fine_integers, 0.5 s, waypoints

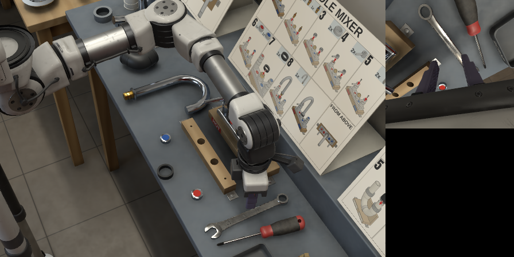R 623 -361 80, 1 0 -100, -41 -91 0, 42. Base. Camera 214 -896 1108, 29 57 -77, 90 -45 0
62293,-36099,8032,-30699,6555,-97,4243,0,0,0

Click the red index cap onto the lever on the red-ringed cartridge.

54120,-26924,6144,-29471,10648,4,4243,4,-3,-1
